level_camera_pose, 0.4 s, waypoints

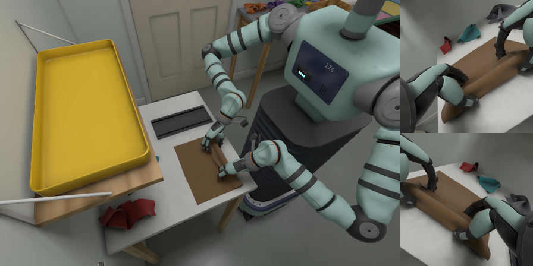R 80 692 439, 12 95 -27, -92 0 -40, 36, tips 13 16 104, 18 63 105, 4 66 105. L 124 692 338, -12 96 26, 91 0 40, 34, tips 13 -18 104, 18 -62 105, 3 -66 105. Base. Camera 709, 2 80 59, 100 -3 0
R520673360512595473408500460036t500500500i500500500m500500500 L531673335488596526591500540034t500500500i500500500m500500500 B500500500

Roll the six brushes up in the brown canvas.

R520673360512595473408500460017t500505499i500496500m500496500 L531673335488596526591500540015t500494499i500504500m500505499
